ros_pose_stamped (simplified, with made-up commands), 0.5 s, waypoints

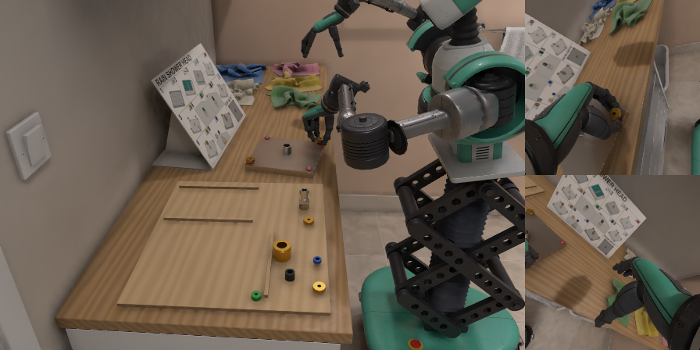R 400 -327 238, 0 0 -100, 100 0 0, 96, tips 15 -12 123, 21 106 124, 4 106 125, -13 107 122, -28 104 102. L 405 -90 37, -1 0 -100, -66 76 1, 25, tips 15 -27 124, 25 -67 126, 6 -68 125, -10 -43 56, -22 -42 51. Base. Camera 446 1185 625, 10 -87 -49, -100 -10 -3
right_pose: {position: {x: 0.4001, y: -0.3275, z: 0.2384}, orientation: {x: -0.707, y: -0.707, z: 0.000, w: 0.002}}
right_gripper: {position: 0.0960}
right_thumb: {thumb_x: 0.0150, thumb_y: -0.0120, thumb_z: 0.1231}
right_index: {index_x: 0.0211, index_y: 0.1057, index_z: 0.1242}
right_middle: {middle_x: 0.0040, middle_y: 0.1063, middle_z: 0.1253}
right_ring: {ring_x: -0.0125, ring_y: 0.1067, ring_z: 0.1216}
right_little: {little_x: -0.0281, little_y: 0.1044, little_z: 0.1022}
left_pose: {position: {x: 0.4055, y: -0.0897, z: 0.0372}, orientation: {x: 0.350, y: -0.937, z: -0.002, w: 0.005}}
left_gripper: {position: 0.0249}
left_thumb: {thumb_x: 0.0145, thumb_y: -0.0275, thumb_z: 0.1238}
left_index: {index_x: 0.0248, index_y: -0.0672, index_z: 0.1262}
left_middle: {middle_x: 0.0056, middle_y: -0.0677, middle_z: 0.1245}
left_ring: {ring_x: -0.0099, ring_y: -0.0431, ring_z: 0.0557}
left_little: {little_x: -0.0218, little_y: -0.0415, little_z: 0.0511}
base: {forward: 0.0000, left: 0.0000, turn_left: 0.000}

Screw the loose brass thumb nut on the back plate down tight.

right_pose: {position: {x: 0.3996, y: -0.3276, z: 0.2395}, orientation: {x: -0.707, y: -0.707, z: 0.000, w: 0.000}}
left_pose: {position: {x: 0.4052, y: -0.0915, z: 0.0389}, orientation: {x: 0.692, y: -0.722, z: -0.001, w: 0.002}}
left_gripper: {position: 0.0205}
left_thumb: {thumb_x: 0.0154, thumb_y: -0.0283, thumb_z: 0.1241}
left_index: {index_x: 0.0230, index_y: -0.0644, index_z: 0.1253}
left_middle: {middle_x: 0.0063, middle_y: -0.0665, middle_z: 0.1254}
left_ring: {ring_x: -0.0098, ring_y: -0.0399, ring_z: 0.0659}
left_little: {little_x: -0.0208, little_y: -0.0395, little_z: 0.0591}
base: {forward: -0.0001, left: 0.0001, turn_left: 0.000}
